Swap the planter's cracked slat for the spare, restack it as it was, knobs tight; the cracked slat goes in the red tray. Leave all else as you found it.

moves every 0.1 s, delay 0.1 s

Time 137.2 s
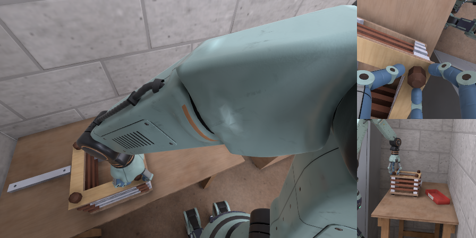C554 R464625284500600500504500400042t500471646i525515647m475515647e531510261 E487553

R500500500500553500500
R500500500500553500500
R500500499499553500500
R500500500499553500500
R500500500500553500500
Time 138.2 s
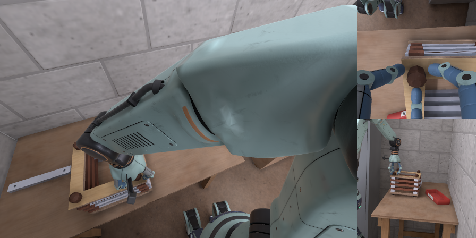C554 R464625284500600501404500528042t500471646i525515647m475515647e531510260 E487553

R500500500500552500500
R500500500500553501500
R500500500499553501500
R500500500499554500500
R500500500500553500500
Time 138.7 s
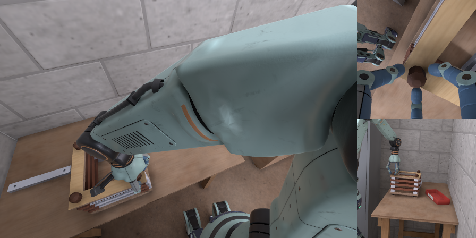C554 R464625284500600500473500596042t500471646i525515647m475515647e531510261 E487553

R500500500500552500500
R500500500500552500500
R500500500500552500500
R500500500500552501500
R500500500500552501500
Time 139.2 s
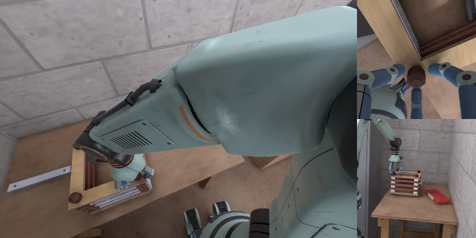C554 R464625284500600500572500569042t500471646i525515647m475515647e531510261 E487553

R500500500499546500500
R500500500499536500500
R500500500500521500500
R501500500500509500500
hold
